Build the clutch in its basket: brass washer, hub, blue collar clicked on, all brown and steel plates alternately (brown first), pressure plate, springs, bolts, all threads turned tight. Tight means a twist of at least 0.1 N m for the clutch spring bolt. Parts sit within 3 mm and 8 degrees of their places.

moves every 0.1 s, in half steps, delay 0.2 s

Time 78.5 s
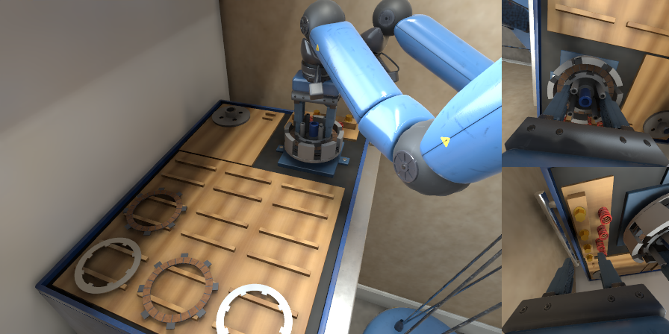C540 R544601437454587519461500408046e629577377 L531604401500600500408500539056e555567329

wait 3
L500492500
L500480500501500501500
L500462500511500503500
L499448496521500507500
L496446487525500509500
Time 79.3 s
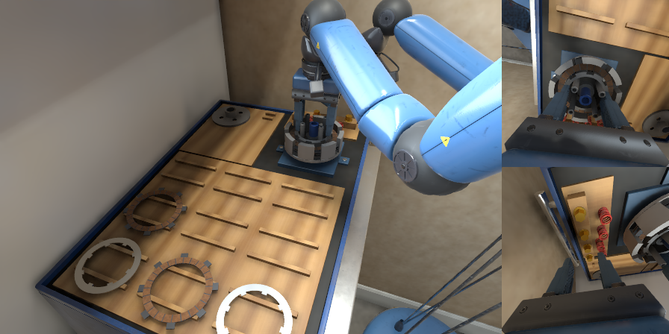C540 R544601437454587519461500408046e629577377 L531602401499600500408499539057e555566329

L495450477525500509500
L490466467518500507500
L486482460510500507500
L479498450
L477508439500500503494
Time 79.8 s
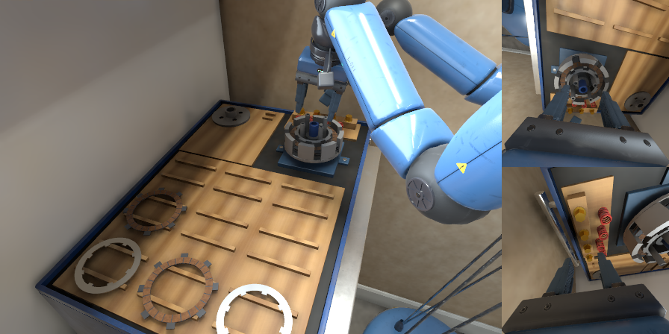C540 R544601437454587519461500408046e629577377 L529589397492598521408485537057e558571319

L471516422499500504500
L467522406497498506500
L464526398494498503500
L463526396490500501500
L463526399489500503500
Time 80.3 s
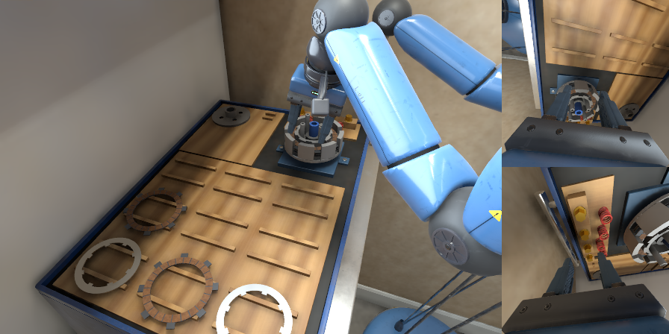C540 R544602437454587519461500408046e629577377 L522591378488597522409481537051e560576304

L463528399487498501500
L464528398489498500500
L464528398490500498500
L463528396490500498500
L463528396489500497500
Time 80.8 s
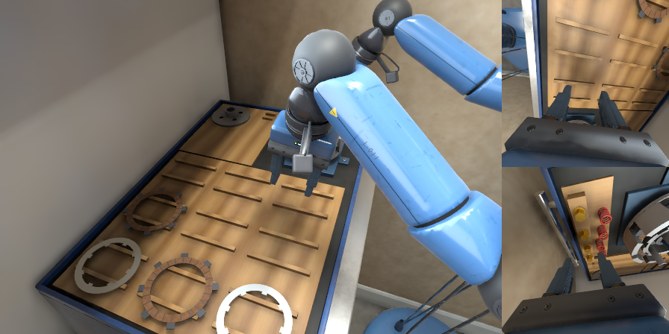C540 R544601437454587519461500408046e629577377 L512599350487598513409483538051e567578289

L462528398489500497500
L462528398490500496500
L463526402492500494500
L467526409494498494500
L471522425494498494500
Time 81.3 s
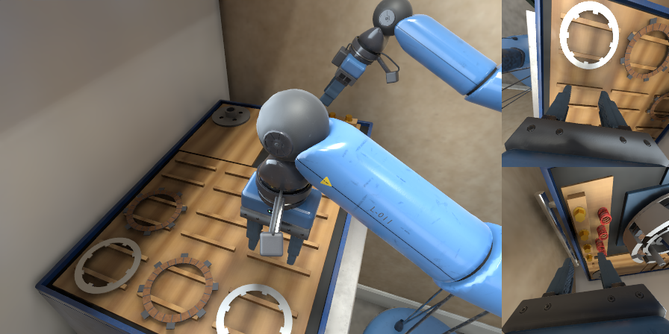C540 R544601437454587519461500408046e629577377 L502606321491599505409490539051e574578285

L478520443496500493500
L486514466
L495508486
L497504494497500500500
hold
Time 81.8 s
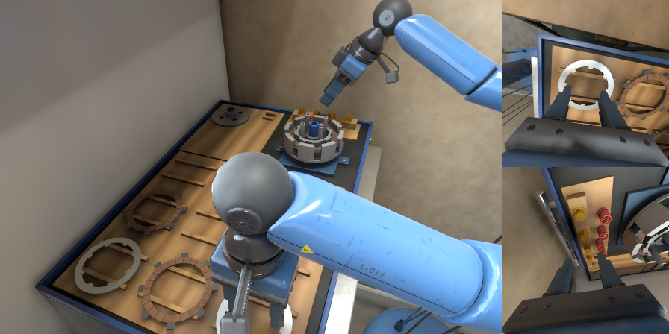C540 R544601437454587519461500408046e629577377 L496612303497600502408496539051e572578286

hold
hold
hold
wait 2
L500508500500500497500
L499516501500500494500
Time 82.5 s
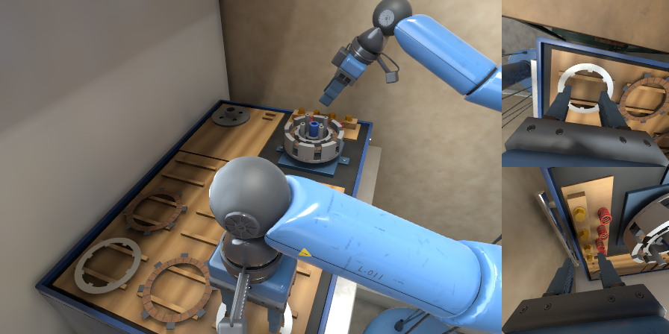C540 R544601437454587519461500408046e629577377 L495613303497600500408497539051e572578286

L499520501499500496500
L500520500500500497512
L500512500
hold
hold
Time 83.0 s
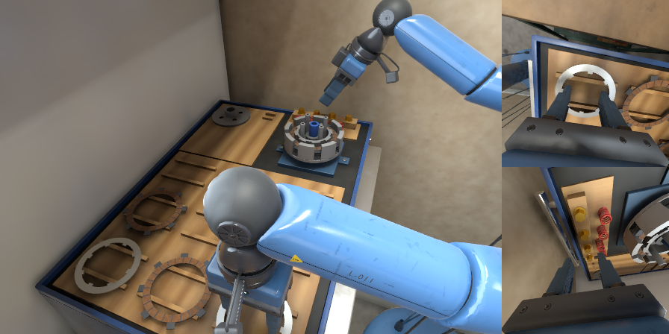C540 R544601437454587519461500408046e629577377 L495617303500600500408500539051e571578287

hold
hold
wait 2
L500494500
L501486504
L505478514
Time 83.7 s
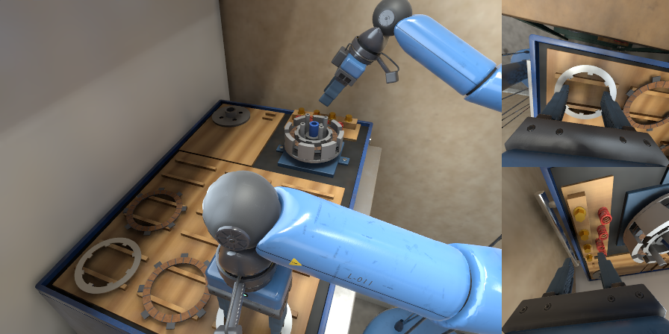C540 R544601437454587519461500408046e629577377 L495617303500600500408500539060e571578287

L511476528
L518474550501502507500
L525474568505502514500
L532472581507500513500
L534472590508500509500
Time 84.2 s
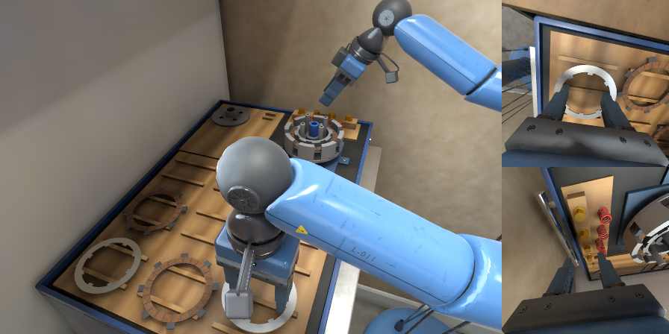C540 R544601437454587519461500408046e629577377 L498611311496600501408496540060e571578286

L534472595508500506500
L533472597510500504500
L533472597511500503500
L534472595511500503500
L534470595511500503500
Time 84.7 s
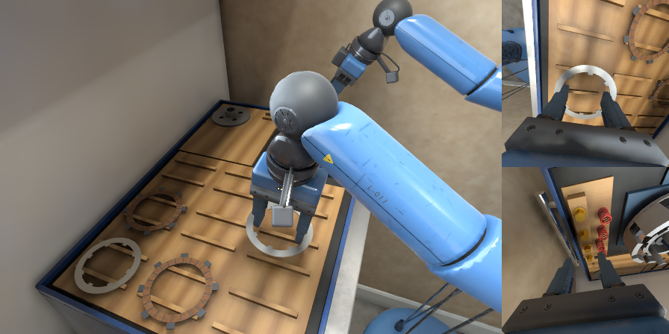C540 R544601437454587519461500408046e629577377 L507604336489599508409486539060e572578285

L534470595513502502500
L536472597511502500500
L534472595510500499500
L533472597509500497500
L533476597506502494500
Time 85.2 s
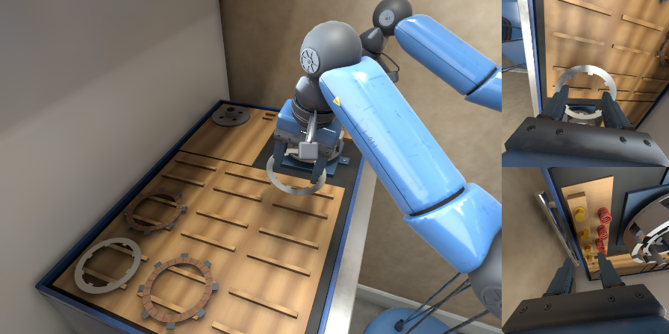C540 R544601437454587519461500408046e629577377 L517596362487597518409481538060e565577293

L536480597
L536486597503500494500
L533492591500500494500
L529500581496500493500
L522514560492500494500
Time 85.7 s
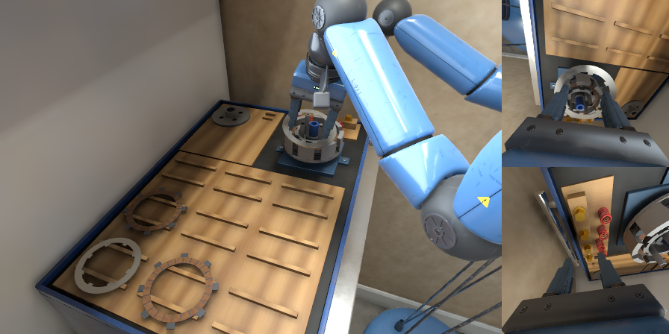C540 R544601437454587519461500408046e629577377 L526591389491597521409483537060e559574310

L514526540489500494500
L507536521486502494500
L504538510486502494500
L503526503486500494500
L501514499487500496500
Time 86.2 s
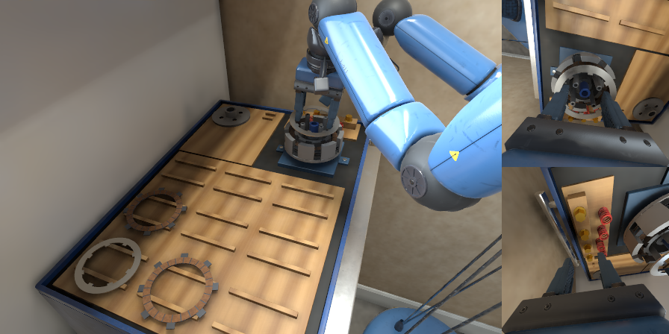C540 R544602437454587519461500408046e629577377 L531598401496599510408492539060e557569324

L500506500490500496500
L500504500492500497500
hold
hold
hold
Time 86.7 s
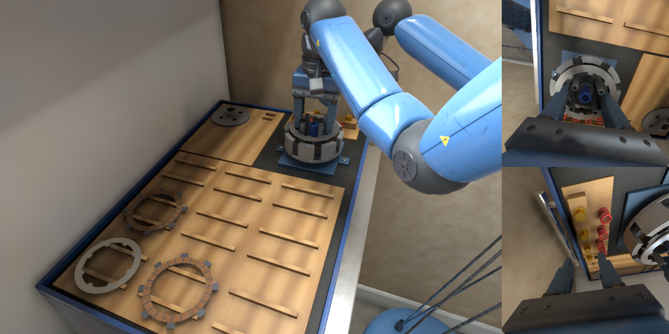C540 R544601437454587519461500408046e629577377 L531601402500600500408500540060e555566329

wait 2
L500504500
L499510499500498500500
L499512499
L500510500
hold
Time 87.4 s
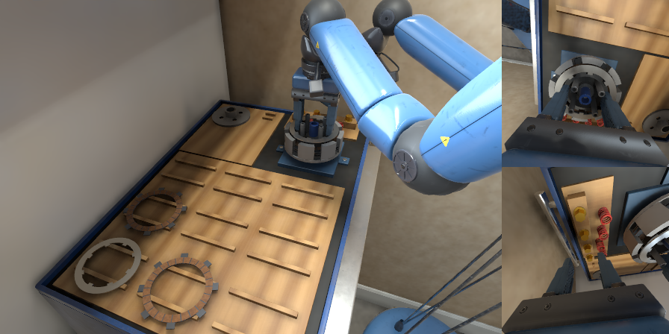C540 R544601437454587519461500408046e629577377 L531603401500600500408500539060e555566329

hold
L501500499500500500495
hold
L500498500
hold
hold
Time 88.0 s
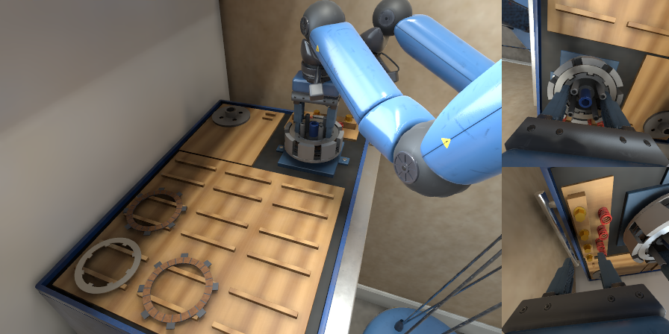C540 R544601437454587519461500408046e629577377 L531604401500600500408500539055e555567328

hold
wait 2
L500492500
L500482500501500501500
L500464500511500503500
L499448499521500507500
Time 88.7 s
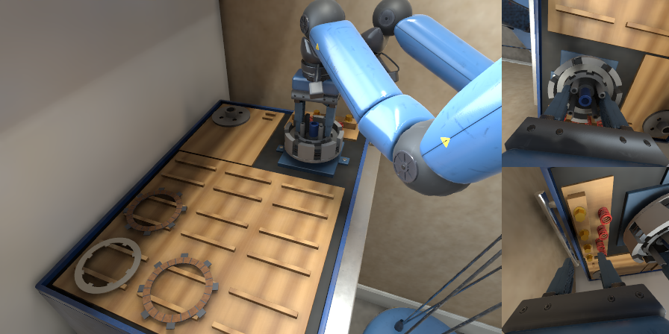C540 R544601437454587519461500408046e629577377 L531602401500600500408500539055e555567328

L493440493525500509500
L483440488524500510500
L465456481517500509500
L445478472510500507500
L425498464503500506500
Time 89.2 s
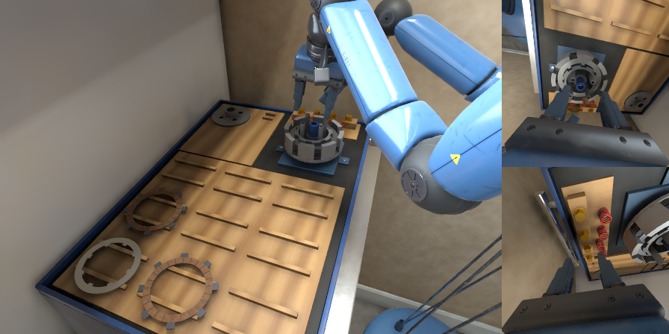C540 R544601437454587519461500408046e629577377 L528588400492598520408485538055e556569323

L413512457499500504497
L409522455490498501500
L407526454484498498500
L407528454484500496500
L409532452486500494500
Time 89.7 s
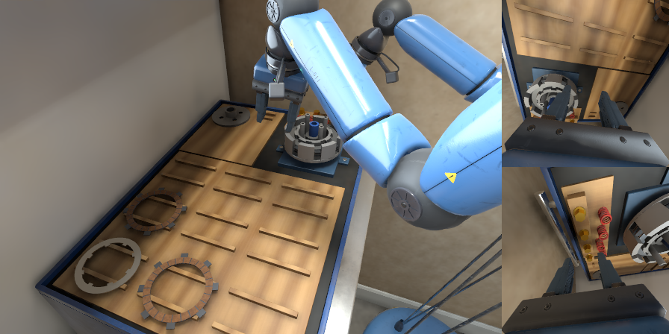C540 R544601437454587519461500408046e629577377 L506590389489598518409483537052e551570318

L410534454486500494500
L410534454485500493500
L409532452486500491500
L407532454489500491500
L407532454
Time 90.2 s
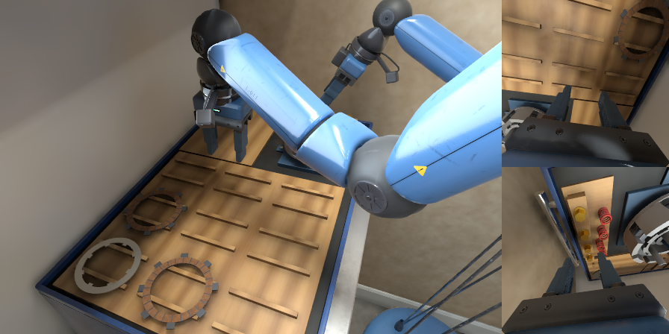C540 R544601437454587519461500408046e629577377 L481599376497600504408496539052e538566320

L410532454
L413530454
L418528459
L434524467
L451520475
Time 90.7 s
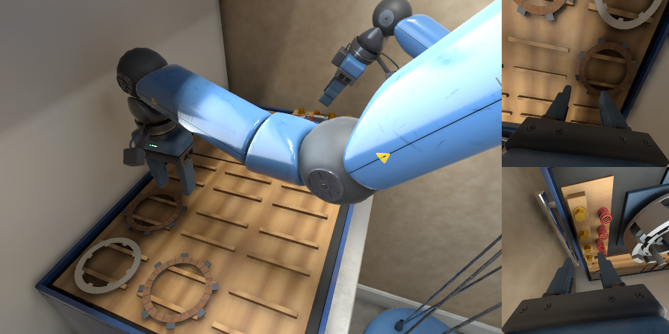C540 R544601437454587519461500408046e629577377 L456608363500600500408500539052e523558319

L470514487500498500500
L487508496
L496504499
hold
hold
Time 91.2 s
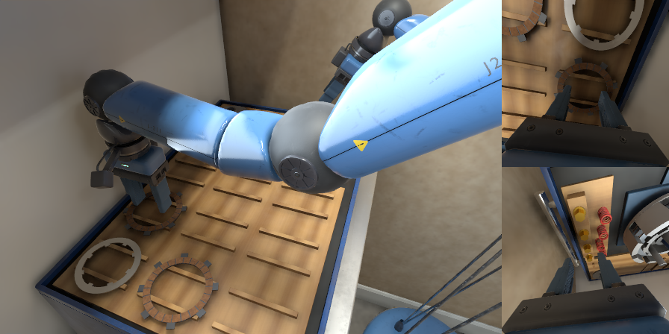C540 R544602437454587519461500408046e629577377 L446613358501600500408501539052e515553318

hold
hold
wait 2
L501508501500502500500
L501516501
L500520500
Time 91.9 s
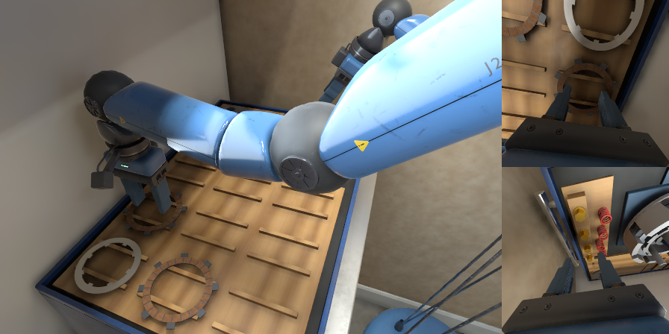C540 R544601437454587519461500408046e629577377 L446613358500600500408500539052e515553318

L501518499499500501514
L500510500
L500504500500500500500
hold
L501500499
